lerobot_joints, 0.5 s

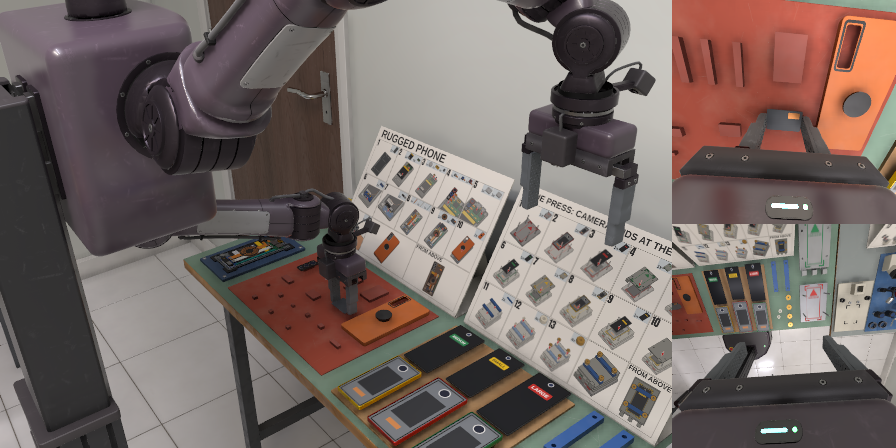R joints -11 133 3 103 -69 38 116, 426 -447 453, 0 0 -100, 0 -100 0, 110. L joints 5 -3 -17 76 6 -82 11, 460 105 22, 0 0 -100, 0 -100 0, 49. Torso joints 855. Base. Camera -194 -896 838, 48 74 -47, 82 -57 -6
{"right_j1.pos": -10.8, "right_j2.pos": 132.6, "right_j3.pos": 3.2, "right_j4.pos": 102.6, "right_j5.pos": -68.5, "right_j6.pos": 38.1, "right_j7.pos": 115.5, "right_grip.pos": 100, "left_j1.pos": 5.5, "left_j2.pos": -2.8, "left_j3.pos": -16.8, "left_j4.pos": 76.3, "left_j5.pos": 5.7, "left_j6.pos": -82.3, "left_j7.pos": 11.2, "left_grip.pos": 45, "t1.pos": 854.9, "forward.pos": 0.0, "left.pos": 0.0, "turn_left.pos": 0.0}

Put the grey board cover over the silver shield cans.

{"right_j1.pos": -10.8, "right_j2.pos": 132.6, "right_j3.pos": 3.3, "right_j4.pos": 102.6, "right_j5.pos": -68.5, "right_j6.pos": 38.1, "right_j7.pos": 115.6, "right_grip.pos": 100, "left_j1.pos": 3.6, "left_j2.pos": -1.4, "left_j3.pos": -13.5, "left_j4.pos": 82.7, "left_j5.pos": 4.4, "left_j6.pos": -86.0, "left_j7.pos": 9.0, "left_grip.pos": 39, "t1.pos": 854.8, "forward.pos": 0.0, "left.pos": 0.2, "turn_left.pos": 0.0}
